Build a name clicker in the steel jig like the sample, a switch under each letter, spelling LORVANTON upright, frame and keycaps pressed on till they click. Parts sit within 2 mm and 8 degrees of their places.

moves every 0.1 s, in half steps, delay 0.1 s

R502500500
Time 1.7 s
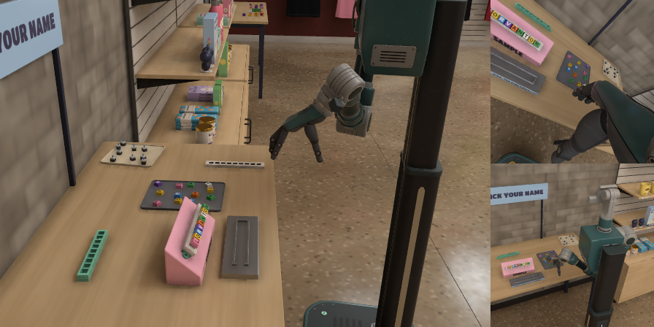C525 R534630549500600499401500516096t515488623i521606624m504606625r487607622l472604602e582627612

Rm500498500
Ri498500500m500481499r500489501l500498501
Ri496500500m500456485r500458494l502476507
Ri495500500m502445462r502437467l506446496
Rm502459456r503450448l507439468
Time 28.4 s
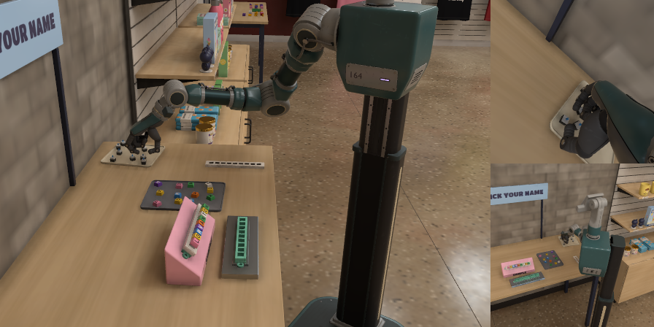C525 R421664621500600500400500492015t518526607i517567608m506544574r490541566l478539560e524623648

hold
R502502498
R502504498t500503500i500498500
R502516498500504500500t500503499i501497499
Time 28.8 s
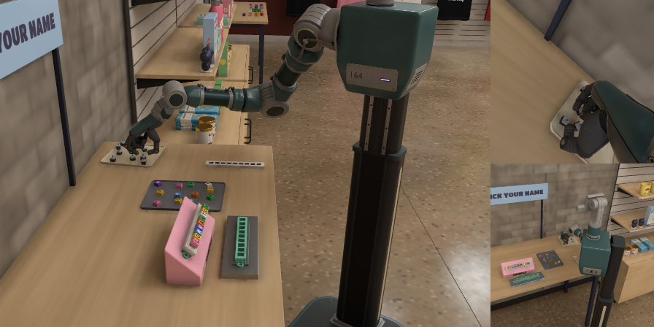C525 R420664621500600500400500493015t518526607i517567608m506544574r490541566l478539560e523624647

R504528498500506500500i500498500
R504530498t500503498i501496498m500500499
R504524498502502500500t500506498i501493497m500500497r500500497l501501498
Rt500500501i500501500m500500501r500499500l501500500
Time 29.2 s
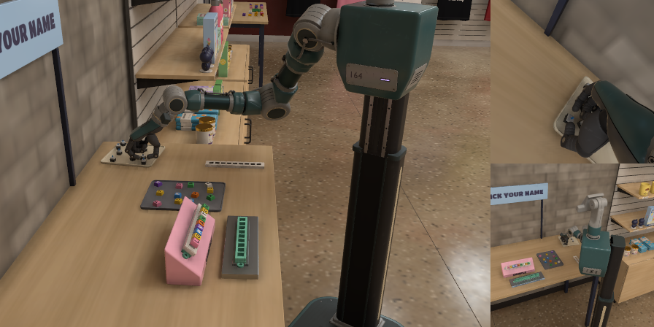C525 R421669621500600500400500496010t518529606i518564608m506544574r490541566l478539560e524625646

Rm500500501
Ri499504502m500500502r500500502l500500501
Rt500498500
hold
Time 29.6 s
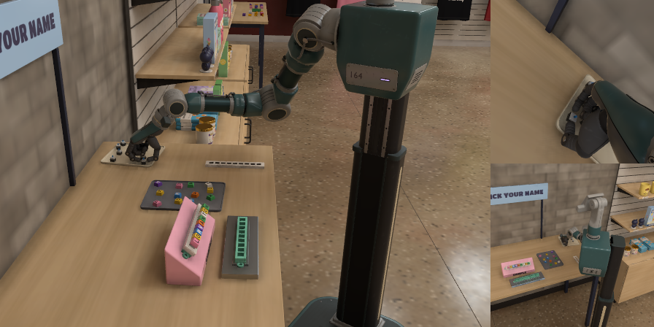C525 R421670621500600501400500496010t518530606i518565608m506544574r490540566l479539559e524626645

hold
R500500498
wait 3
Rt500503500i501496500
R502498498500502500500t500505500i501495500
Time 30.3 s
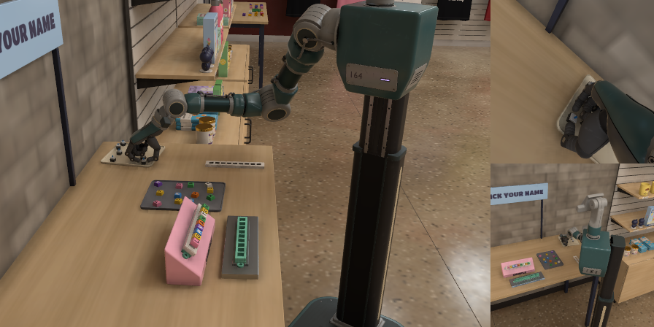C525 R420670621500600501400500496010t518529606i517565608m506544574r490540566l479539559e524626645

Ri501495500
Ri500495500
Ri500495500
Rt500498500i500498499
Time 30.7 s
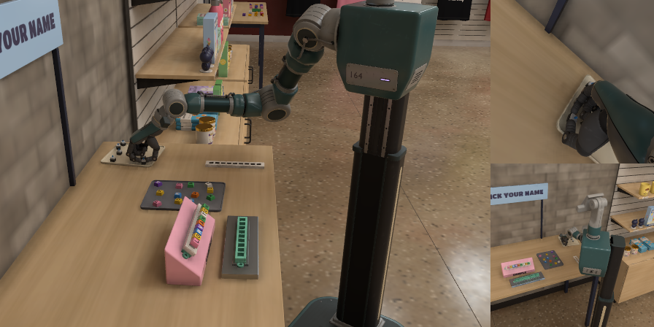C525 R420670621500600501400500497004t518533607i518560609m506544574r490540566l479539559e524626645

Rt501501498i501497497m500500498r500500498l500500499
Rt501505497i501496496m500500497r500500497l500500497
Rm500500497r500500497l501500497
R502496498t500506497i501494497m500500497r500500497
